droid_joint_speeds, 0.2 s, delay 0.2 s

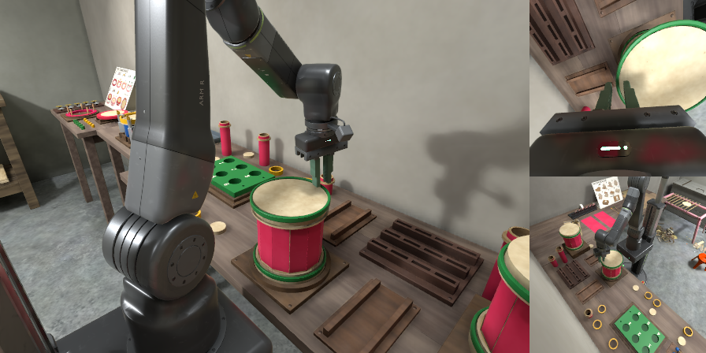R joints -14 22 102 -3 51 -59, 469 27 1071, 9 -2 -100, -96 27 -9, 21. Torso joints 536. Base. Camera -60 -371 1401, 59 67 -44, 74 -67 -2

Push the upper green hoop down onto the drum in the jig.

[-0.21, -0.34, 0.23, 0.10, 0.27, 0.14, 0.16, 0.000, 0.000, 0.000, 0.00]
